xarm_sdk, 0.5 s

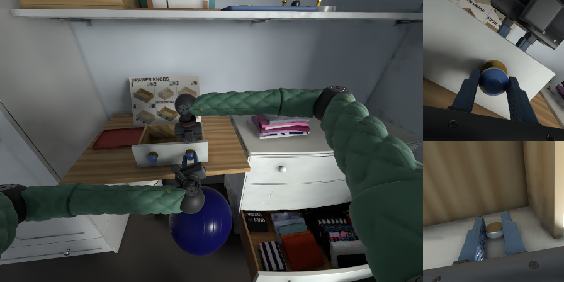R 753 -92 68, 0 0 -100, -14 -99 0, 22. L 692 -82 65, 99 -15 1, -15 -93 34, 37. Base. Camera 149 -25 534, 78 -22 -58, -27 -96 0
right.set_servo_cartesian([752.8, -92.3, 67.6, -180.0, 0.1, -8.2])
right.set_gripper_position(173)
left.set_servo_cartesian([691.7, -82.0, 65.0, 88.7, -70.0, 82.4])
left.set_gripper_position(287)
base.move(0.0, 0.0, 0.0)

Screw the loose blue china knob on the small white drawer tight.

right.set_servo_cartesian([752.9, -92.5, 67.5, -180.0, 0.1, -8.5])
right.set_gripper_position(0)
left.set_servo_cartesian([692.0, -82.6, 65.2, -89.6, -45.7, 261.0])
left.set_gripper_position(8)
base.move(0.0, 0.1, 0.0)
